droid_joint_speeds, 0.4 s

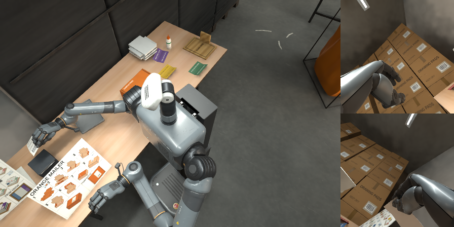R joints -11 26 34 106 121 -36 -80, 556 -469 1156, 92 19 -35, 34 7 94, 0, tips 17 42 123, 24 53 125, 6 52 124, -13 51 120. L joints 50 35 -91 118 -46 -105 98, 490 -6 1172, 86 9 -50, -50 -4 -87, 31, tips 17 -23 124, 26 -71 125, 6 -70 125, -15 -71 121. Torso joints 808. Base. Camera 331 369 2237, -32 -40 -86, -74 67 -4

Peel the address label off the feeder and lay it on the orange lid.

[-0.01, -0.02, 0.02, 0.03, 0.01, -0.01, -0.01, 1.00, 0.000, 0.000, 0.000, 0.000, 0.000, 0.000, 0.000, 0.000, 0.000, 0.000, 0.000, 0.000, 0.00, 0.00, 0.00, 0.00, 0.00, 0.00, 0.00, 0.68, 0.000, 0.000, 0.000, 0.000, 0.000, 0.000, 0.000, 0.000, 0.000, 0.000, 0.000, 0.000, 0.000, 0.000, 0.000, 0.000]
